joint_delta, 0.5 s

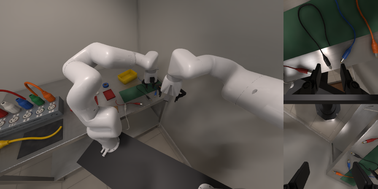R joints 45 5 4 96 0 79 -130, 388 52 208, 0 0 -100, 0 100 0, 89. L joints -26 4 40 114 -3 64 50, 532 226 112, -1 0 -100, 58 -81 0, 44. Camera -31 34 652, 61 29 -74, 43 -90 0

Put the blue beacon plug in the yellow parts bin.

L521614561432404490361497
